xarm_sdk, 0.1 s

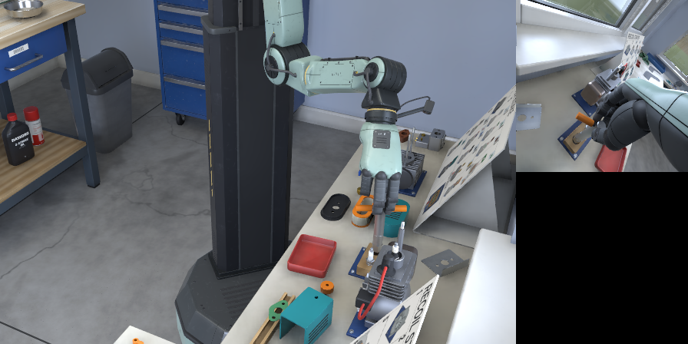R 577 68 155, 0 0 -100, 89 -46 0, 11, tips 20 40 149, 31 69 150, 8 71 150, -13 52 68. Camera 1486 -505 887, -80 27 -53, 31 95 0
arm.set_servo_cartesian([576.9, 67.6, 155.2, 180.0, 0.0, 62.8])
arm.set_gripper_position(79)
arm.move_thumb(20.2, 40.0, 148.7)
arm.move_index(31.2, 68.7, 149.6)
arm.move_middle(8.2, 71.1, 150.2)
arm.move_ring(-13.3, 51.7, 67.6)

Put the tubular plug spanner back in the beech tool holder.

arm.set_servo_cartesian([576.8, 67.3, 155.6, 179.9, 0.3, 62.3])
arm.set_gripper_position(0)
arm.move_thumb(21.8, 58.4, 142.8)
arm.move_index(29.7, 61.0, 147.0)
arm.move_middle(7.4, 59.4, 144.9)
arm.move_ring(-13.3, 51.1, 67.5)
